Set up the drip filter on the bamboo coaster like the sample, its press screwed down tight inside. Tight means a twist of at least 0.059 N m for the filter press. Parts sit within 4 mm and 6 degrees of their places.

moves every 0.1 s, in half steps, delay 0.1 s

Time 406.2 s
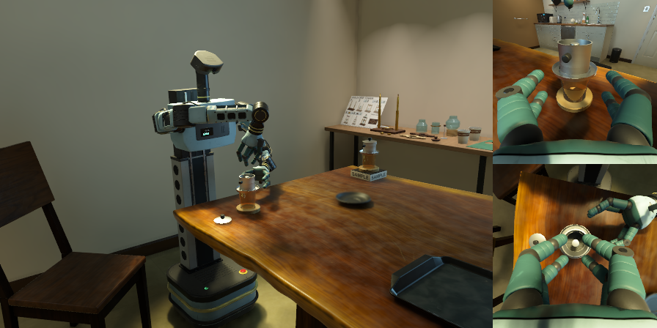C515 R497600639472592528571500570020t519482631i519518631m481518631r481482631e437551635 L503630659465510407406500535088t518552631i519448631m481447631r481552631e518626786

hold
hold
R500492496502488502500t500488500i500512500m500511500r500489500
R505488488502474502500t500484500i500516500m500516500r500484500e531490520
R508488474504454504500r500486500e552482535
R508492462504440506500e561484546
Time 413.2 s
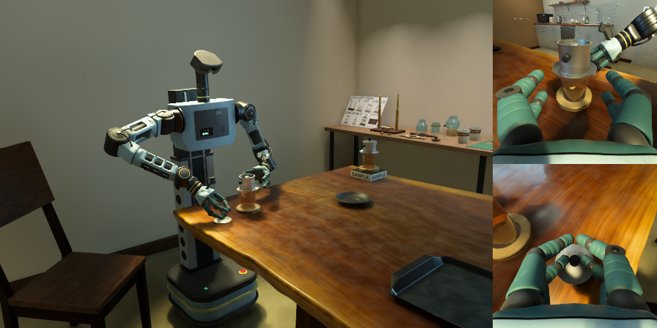C515 R472645611574562472465500406001t519492631i519509631m481516632r481483631e366574636 L503630659465510407406500535088t518552631i519448631m481447631r481552631e518625787

Rt500501499i500497499m500495499r500505499
Rt500504497i500492496m500490497r500510497
Rt500508495i500487493m500484494r500515494
Rt500509495i500486492m500483493r500517493
hold
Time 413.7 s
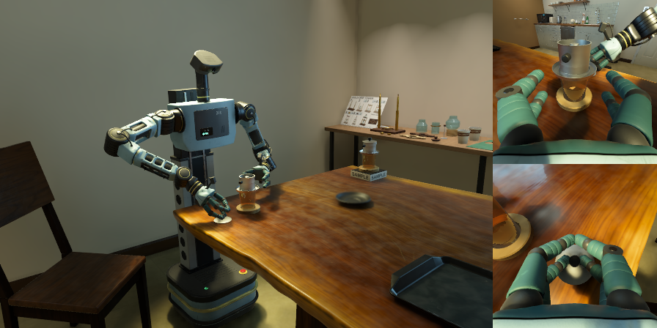C515 R472646611574562472465500406000t519495630i519506630m481514631r481485631e366574636 L503630659465510407406500535088t518552631i519448631m481447631r481552631e518625787

hold
R502488500500498500500m500484493
R504478498
R516458495500494500500
R531444490500492500500
R555426484500488500500e527476480
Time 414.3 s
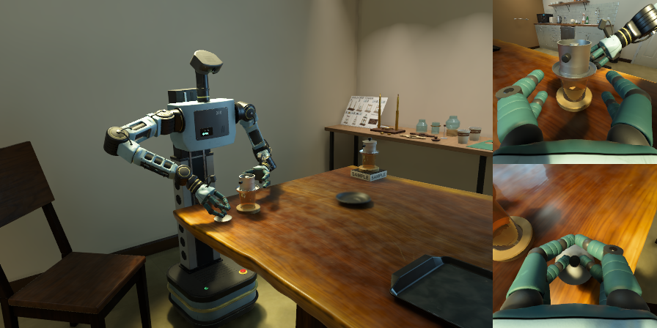C515 R473643610574562473466500406000t519495630i519506630m481514631r481486631e366572636 L503630659465510407406500535088t518552631i519448631m481447631r481552631e518625787

R574416479500486500500e544470471
R587410482500484500500e560468466
R593408488500484500500e568460464
R594406500500484500500e572456471
R591404514500484500500e570456475
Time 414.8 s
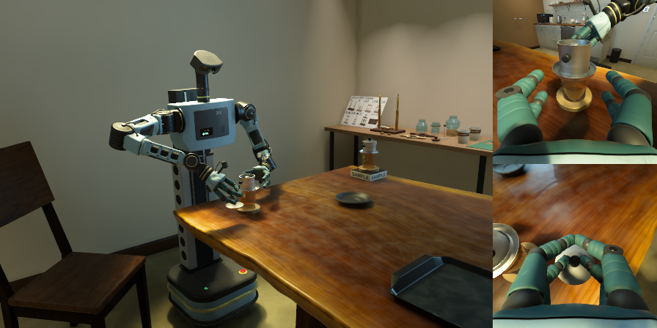C515 R487627607576562481475500403000t519495630i519506630m481514631r481486631e375566630 L503630659465510407406500535088t518552631i519448631m481447631r481552631e518625787

R584402532500484500500e563460480
R575404549500484498500e551460487
R562406568498484498500e539462493
R547412585500484498500
R529422602500484500500
